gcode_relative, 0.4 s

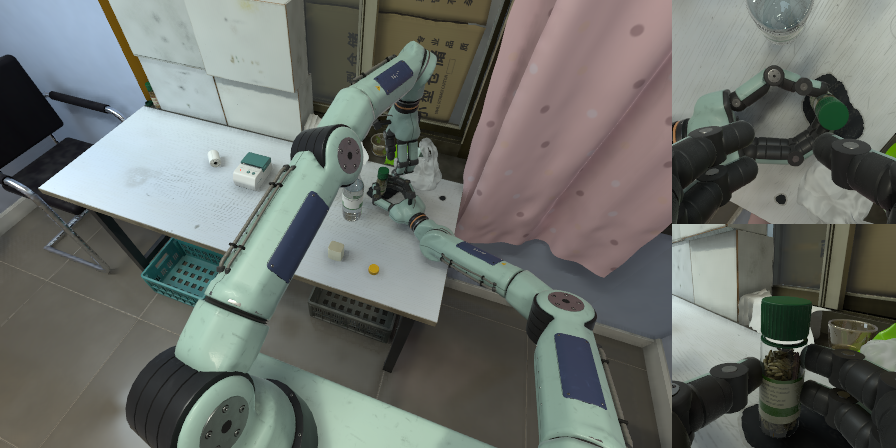R 837 155 61, 67 74 -7, 74 -68 0, 25, tips 0 -25 177, 15 22 178, -15 22 177. L 801 126 199, 0 0 -100, 79 61 0, 43, tips 0 34 176, 15 -32 178, -15 -32 178. Camera 41 27 852, 58 22 -78, 35 -94 0

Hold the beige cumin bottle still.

T1 G91 G1 X30.7 Y30.8 Z-4.9 A0.0 B0.0 C0.0 S10.1
T1 M100 (thumb) 0.0 -2.2 1.2
T1 M100 (index) 0.0 1.9 0.9
T1 M100 (middle) 0.0 2.0 0.5
T2 G91 G1 X0.0 Y-0.1 Z0.0 A0.0 B0.0 C0.0 S43.8
